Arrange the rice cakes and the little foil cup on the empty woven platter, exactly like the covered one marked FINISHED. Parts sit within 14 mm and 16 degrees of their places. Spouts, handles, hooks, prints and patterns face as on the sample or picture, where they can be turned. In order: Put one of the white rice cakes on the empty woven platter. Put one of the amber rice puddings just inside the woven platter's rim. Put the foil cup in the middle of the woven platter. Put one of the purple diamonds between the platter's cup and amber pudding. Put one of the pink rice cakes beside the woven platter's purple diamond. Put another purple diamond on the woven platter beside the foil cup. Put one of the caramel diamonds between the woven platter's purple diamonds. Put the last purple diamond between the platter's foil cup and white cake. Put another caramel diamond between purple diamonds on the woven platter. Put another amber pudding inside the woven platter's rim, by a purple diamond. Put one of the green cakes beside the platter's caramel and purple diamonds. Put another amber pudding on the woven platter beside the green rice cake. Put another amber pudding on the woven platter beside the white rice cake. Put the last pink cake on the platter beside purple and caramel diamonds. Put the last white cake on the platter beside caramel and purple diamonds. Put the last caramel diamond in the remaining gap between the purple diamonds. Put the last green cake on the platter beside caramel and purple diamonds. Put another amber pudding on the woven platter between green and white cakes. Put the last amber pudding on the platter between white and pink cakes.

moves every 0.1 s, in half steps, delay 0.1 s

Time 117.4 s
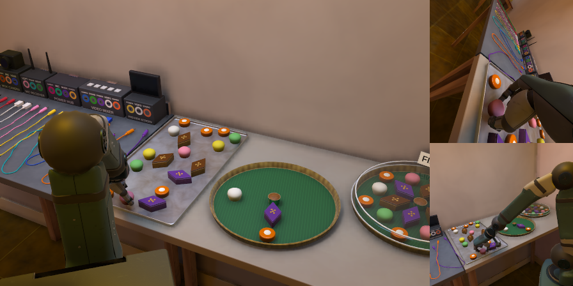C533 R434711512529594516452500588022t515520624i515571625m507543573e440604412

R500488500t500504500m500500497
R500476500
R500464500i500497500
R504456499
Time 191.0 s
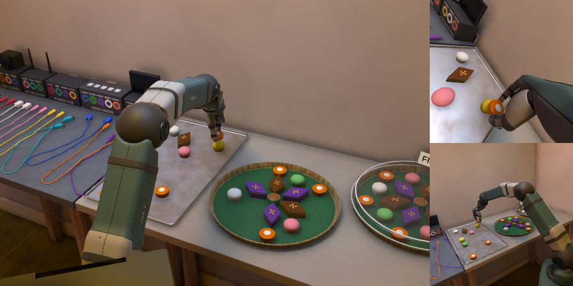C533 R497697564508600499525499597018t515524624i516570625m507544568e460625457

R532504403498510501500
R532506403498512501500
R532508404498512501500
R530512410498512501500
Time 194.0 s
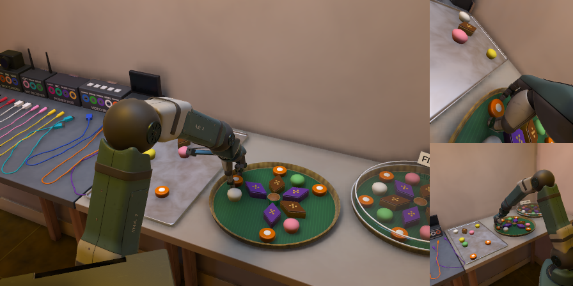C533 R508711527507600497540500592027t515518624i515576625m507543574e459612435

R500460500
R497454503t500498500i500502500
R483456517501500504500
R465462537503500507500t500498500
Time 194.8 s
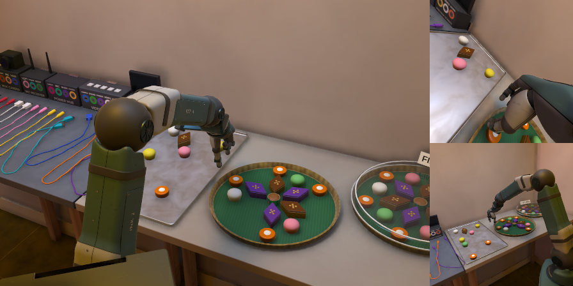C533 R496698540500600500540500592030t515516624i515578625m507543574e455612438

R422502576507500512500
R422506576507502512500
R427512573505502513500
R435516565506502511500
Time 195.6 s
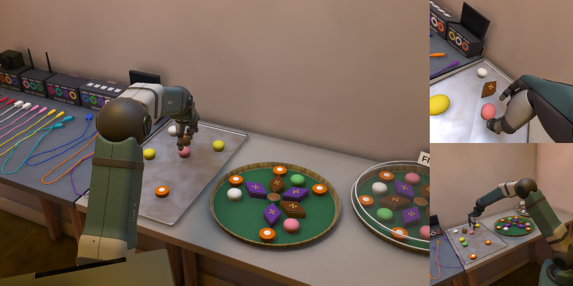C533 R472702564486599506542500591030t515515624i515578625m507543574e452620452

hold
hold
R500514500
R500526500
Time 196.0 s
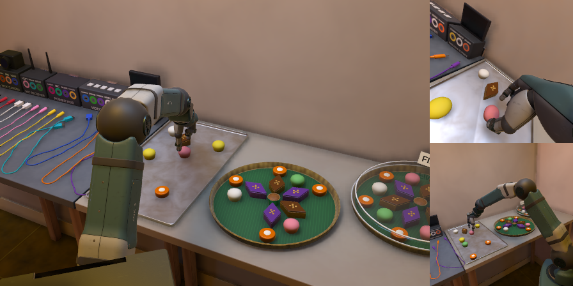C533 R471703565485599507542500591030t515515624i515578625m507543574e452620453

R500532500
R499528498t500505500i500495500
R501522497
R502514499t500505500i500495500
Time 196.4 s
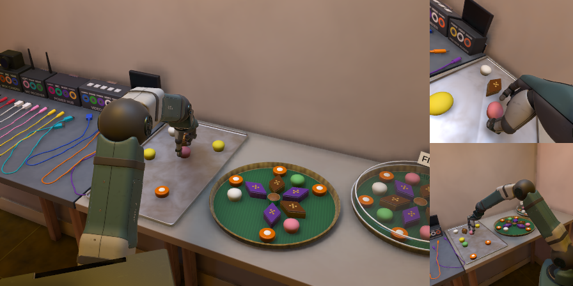C533 R471708565485599507542500591029t515516624i515577625m507543574e452622455

R500508500t500504500i500496500
Rt500504500i500496500
Rt500500499i500499500
Rt500502499i501497499m500500499
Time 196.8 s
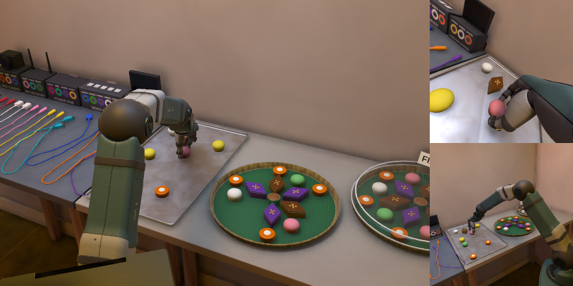C533 R471710565485599507542499591022t515521624i515573625m507543574e453622455

Rm500500497
Rt500504500i500496500
R500498500m500500497
R500490500m500500497
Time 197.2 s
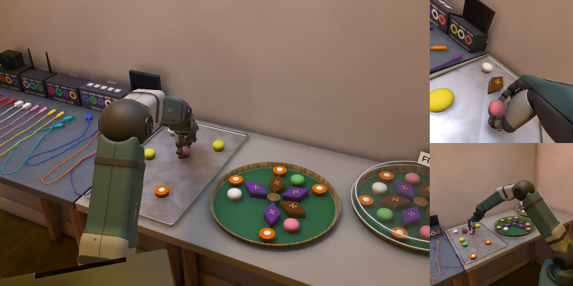C533 R471711565485599507542500591021t515521624i515572625m507543571e452622455

R500478500
R502462499t501504499i501496499
R506454498
R523454487500504500500
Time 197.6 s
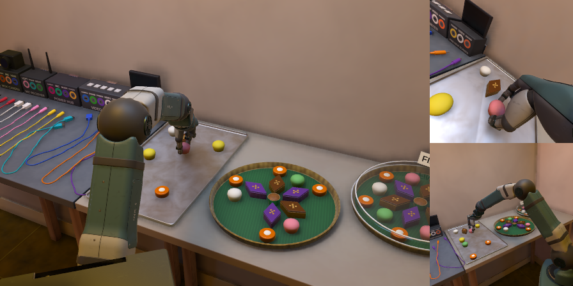C533 R471704565486599507542499591020t516522624i515571625m507543568e452620453

R544462470498508501500
R567472456498514501500
R582482446500516500500
R591490442500518500500
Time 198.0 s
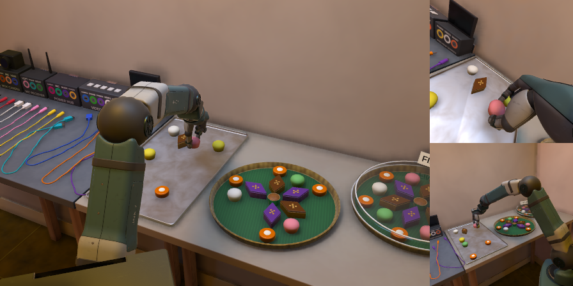C533 R484698557486599508550500587019t516523624i516571625m507543568e455617446

R593494439500520500500
R593498439500520500500
R594500439500520500500
R595504441500520500500
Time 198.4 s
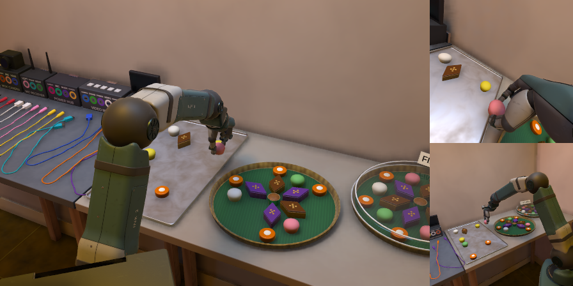C533 R500697546487599510560500580019t516523624i516570625m507543568e457614441

R595508441500520500500
R590512443499518498500
R580516446497516499500
R560520460498512501500
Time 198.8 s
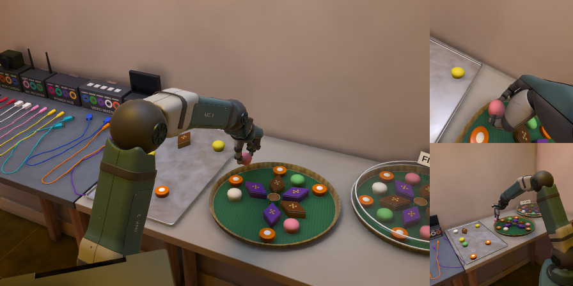C533 R518699534489599512570500571019t516523624i516570625m507543568e461613437

R540522474500508500500
R521516488
R509506495500502500500
hold
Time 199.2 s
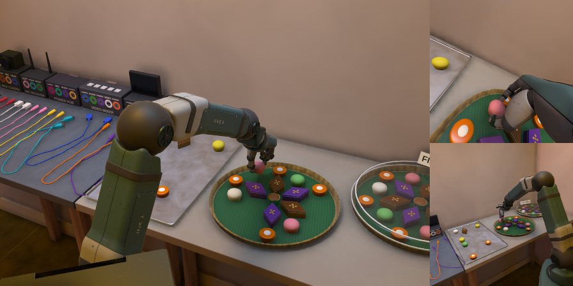C533 R525703530489599512574500567019t516523624i516570625m507543568e464614436

hold
R502514499
R502528499
R502534499
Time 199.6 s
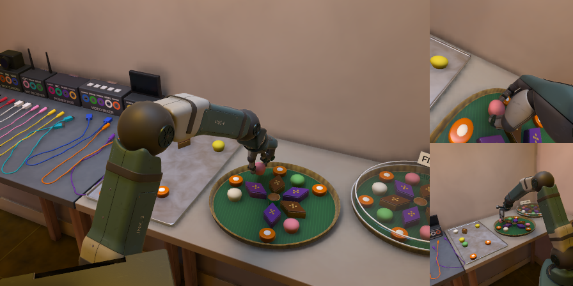C533 R525704530489599512574500567019t516523624i516570625m507543568e465614437

R500530500
R500520500
R500514500t500502500
R499508498t500501500i500499500
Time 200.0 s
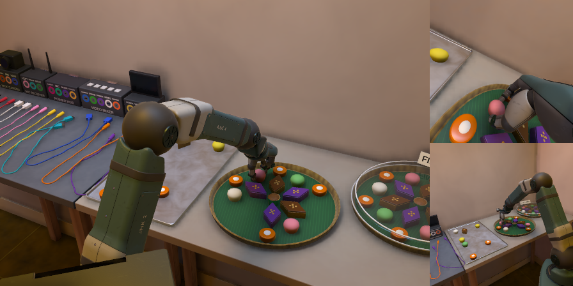C533 R525710530489599512574500567019t516523624i516570625m507543568e466616439

Rt500499500i500501500
R500502500t500497500i500504500
Rt500496500i500504500
hold
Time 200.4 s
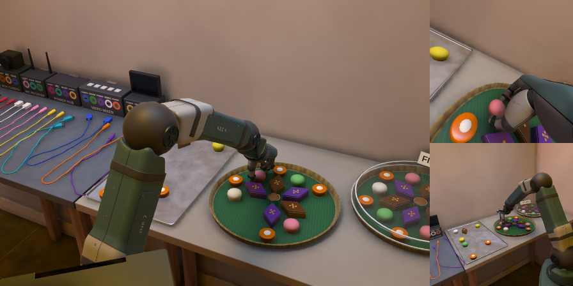C533 R525711530489599512574500567022t516521624i516573625m507543568e466616439

Ri500502500m500500502
Rt500498500i500502500m500500504
Rm500500504
Rm500500503
hold
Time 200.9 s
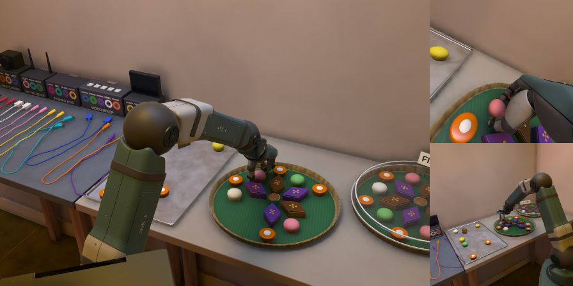C533 R525711530489599512574500567027t516518624i515576625m507543572e467616439

Rm500500501
hold
R500498500
R500488500
R500476500
R500464500
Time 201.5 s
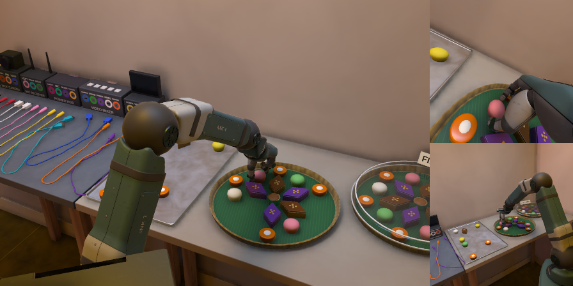C533 R525708530489599512574500567027t516517624i515576625m507543574e466615438

R497458503500498500500t500498500i500502500
R480460520499490498500
R459468543496482495500
R437476566493474494500
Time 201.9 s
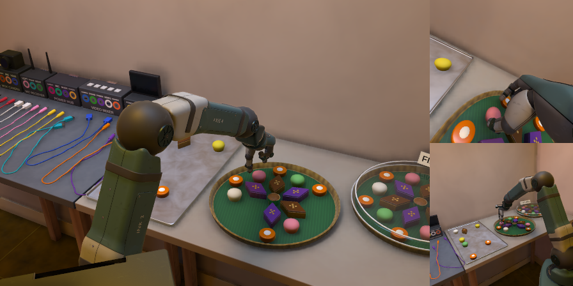C533 R522701532490599511571500570029t515516624i515578625m507543574e464614437

R425482580493468494500
R418488584495466491500
R417492585495466491500
R415496586495468493500
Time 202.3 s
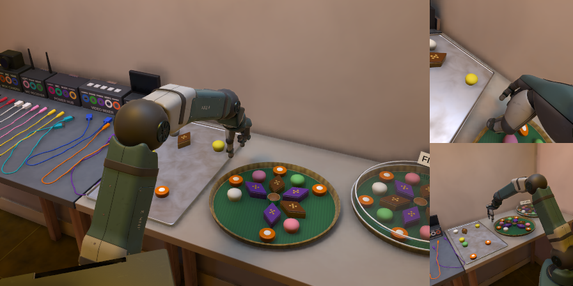C533 R508698548493600504554500584030t515516624i515578625m507543574e462617443

R415498586497468493500
R415500586498468490500
R415500586498468490500
R415502586497470493500
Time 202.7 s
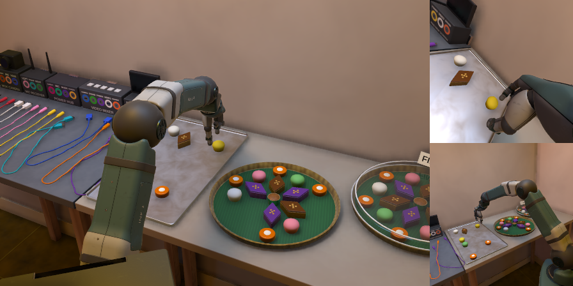C533 R490697567500600500530500595030t515516624i515578625m507543574e458625457

R414504584499470492500
R416506583501470491500
R416508583501472491500
R420512577499474492500
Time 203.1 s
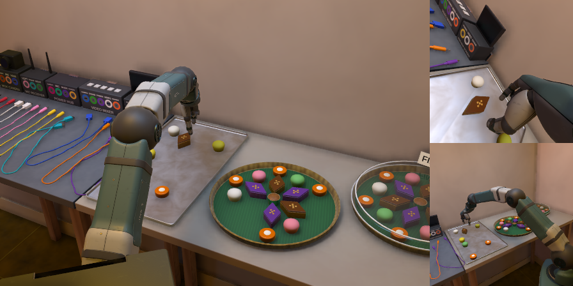C533 R475698583506600499512500599030t515516624i515578625m507543574e455633466

R428516570501476491500
R445518553502482493500
R464520535501490497500
R483514517502496499500
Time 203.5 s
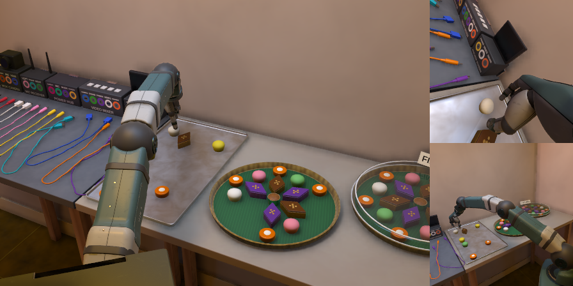C533 R463702595512599500497500600030t515516624i515578625m507543574e451648478

R493504505502498499500
hold
hold
R499514503
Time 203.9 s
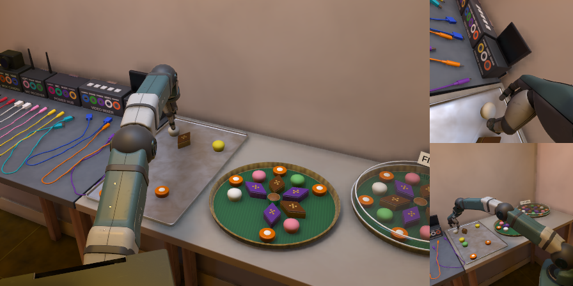C533 R461703597512599501496500600030t515516624i515578625m507543574e450651480

R501526502
R500534500
R500530500t500505500i500495500
R500520500
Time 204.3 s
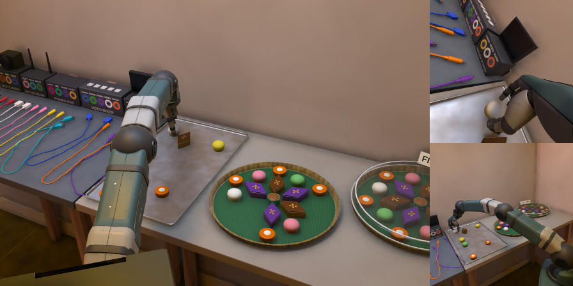C533 R461709597512599501496500600028t516517624i515577625m507543574e450652480

R500514500
Rt500503500i500496500
R500502500t500503500i500496500
Rt500498500i500501500
Rt500502500i500498500m500500499
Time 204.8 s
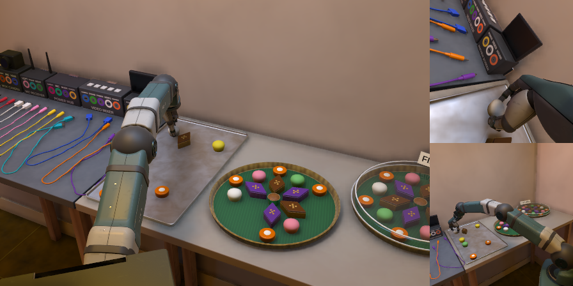C533 R461710597512599501496500600022t516520624i515573625m507543573e450652480

Rm500500497
Rt500503500i500496500
Rt500503500m500500497
R500490500t500504500i501496500m500500498
R500478500m500500498
R500462500t500504499i500495499
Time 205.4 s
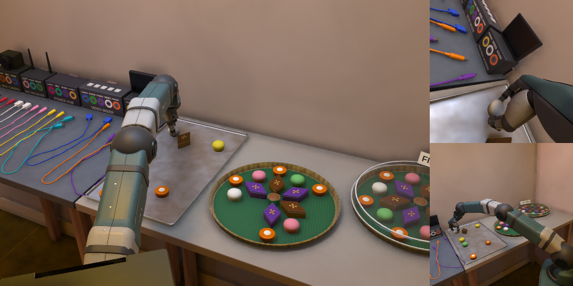C533 R461710597512599501496500600021t515521624i515572626m507543570e450652480

R502454495t500505499
R521458477500504500500
R543468456500508500500
R564476437500510500500
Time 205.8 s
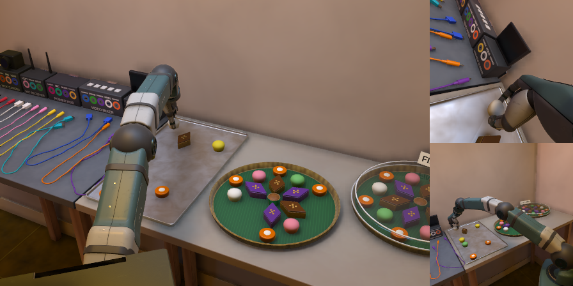C533 R462702595512599501497500600020t515522624i515570625m507543569e450648478

R573484427500512500500
R579490421498514501500
R580492418498516501500
R582494418498516501500
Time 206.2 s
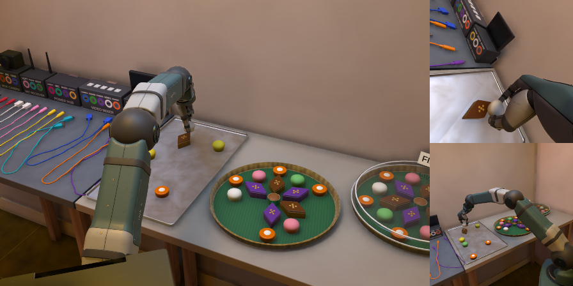C533 R476698581512599500505499600019t515522624i515570625m507543569e454633466

R582494418500516500500
R583496420500516500500
R583498420498516501500
R585498419498518501500
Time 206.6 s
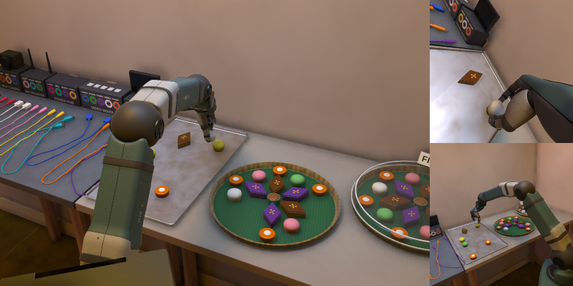C533 R492697564512599499517499599019t515523624i515570625m507543569e458623454

R584498417498518501500
R584498417500518500500
R585500419500518500500
R585500419500520500500
